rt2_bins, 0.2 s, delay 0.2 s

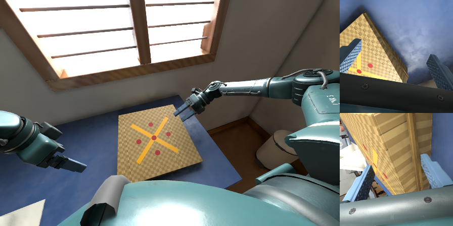R 478 -230 87, 2 82 -57, 14 -56 -81, 78. L 358 178 201, 10 -15 -98, 79 61 -1, 110. Base. Camera 105 -30 537, 65 -26 -71, -37 -93 0

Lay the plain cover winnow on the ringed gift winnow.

0 125 117 157 128 128 129 31 128 128 128 128 128 128 0 128 128 128
